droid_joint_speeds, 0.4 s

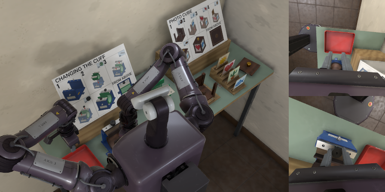R joints 106 21 -128 120 -55 -2 -25, 353 -83 141, 0 0 -100, -47 88 0, 28. L joints 132 44 -130 125 -67 19 78, 398 192 285, 0 0 -100, 100 5 0, 26. Torso joints 823. Base. Camera -400 411 1572, 50 -39 -77, -59 -80 2

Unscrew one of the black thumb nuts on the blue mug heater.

[0.01, 0.02, 0.01, 0.01, -0.02, 0.02, -2.02, 0.83, 0.02, 0.00, 0.01, 0.00, -0.01, 0.02, 0.00, 0.77, -0.007, 0.000, 0.000, 0.000]
